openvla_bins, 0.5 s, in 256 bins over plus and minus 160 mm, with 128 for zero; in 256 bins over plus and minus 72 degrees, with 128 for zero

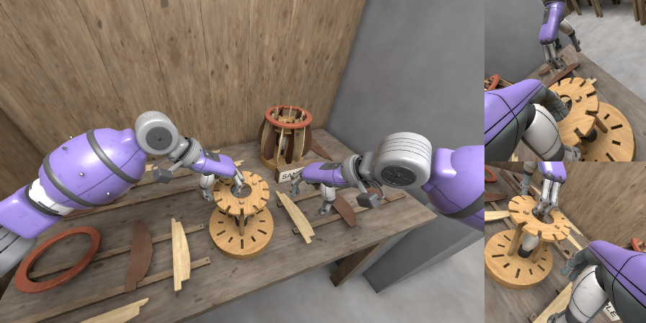R 169 100 469, -2 76 65, -66 -50 56, 62, tips 15 8 124, 24 86 126, 6 85 125, -10 40 66. L -50 84 473, 1 76 65, -96 20 -22, 46, tips 15 -16 124, 23 -77 125, 6 -77 125, -10 -42 56. Base. Camera 558, 0 -77 -64

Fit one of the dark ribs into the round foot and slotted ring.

128 128 128 128 128 128 165 128 128 128 128 128 128 128 128 128 128 128 128 128 128 128 128 128 128 176 128 136 128 128 120 128 128 120 128 128 129 132 128 128 128
